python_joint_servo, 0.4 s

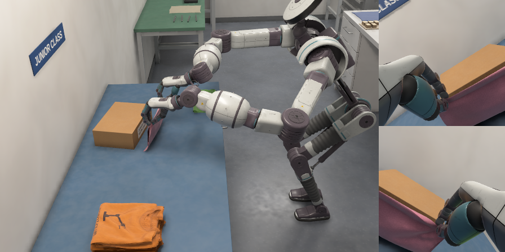R joints 125 -1 -91 79 28 -91 92, 884 241 935, 41 -8 -91, 89 -18 42, 0, tips 22 53 151, 30 68 154, 6 67 153. L joints 95 63 -47 88 66 -43 10, 926 467 942, 41 -8 -91, -89 17 -42, 0, tips 23 -51 151, 31 -68 154, 6 -64 152. Torso joints 293. Base. Camera 682 2127 1892, 4 -86 -51, -100 -2 -4
right.servo_j([2.183, -0.011, -1.584, 1.387, 0.487, -1.583, 1.600])
right.gripper.move(0.000)
right.move_thumb(0.022, 0.053, 0.151)
right.move_index(0.030, 0.068, 0.154)
right.move_middle(0.006, 0.067, 0.153)
left.servo_j([1.652, 1.100, -0.821, 1.537, 1.160, -0.746, 0.176])
left.gripper.move(0.000)
left.move_thumb(0.023, -0.051, 0.151)
left.move_index(0.031, -0.068, 0.154)
left.move_middle(0.006, -0.064, 0.152)
torso.move(0.293)
base.move(0.000, 0.000, 0.000)

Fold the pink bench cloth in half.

right.servo_j([2.182, -0.016, -1.595, 1.330, 0.491, -1.532, 1.584])
right.move_thumb(0.025, 0.072, 0.143)
right.move_index(0.029, 0.054, 0.148)
right.move_middle(0.006, 0.063, 0.150)
left.servo_j([1.686, 1.053, -0.845, 1.474, 1.160, -0.745, 0.150])
left.move_thumb(0.024, -0.070, 0.144)
left.move_index(0.029, -0.053, 0.148)
left.move_middle(0.006, -0.061, 0.151)
torso.move(0.295)
